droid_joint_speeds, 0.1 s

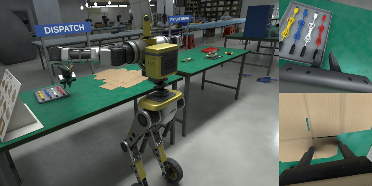R joints 79 66 -101 80 88 -69 -1, 452 -445 16, 1 -2 -100, 27 -96 3, 77. L joints 96 51 -122 86 71 -34 43, 598 308 69, 57 -7 -82, -12 -99 0, 24. Torso joints 382. Base. Camera -733 777 552, 68 -61 -40, -68 -73 -4

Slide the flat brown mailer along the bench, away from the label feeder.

[0.00, 0.02, 0.01, 0.01, 0.02, 0.00, 0.00, 0.32, 0.00, 0.01, 0.00, 0.01, 0.00, 0.00, 0.00, 0.79, 0.000, 0.000, 0.000, 0.00]
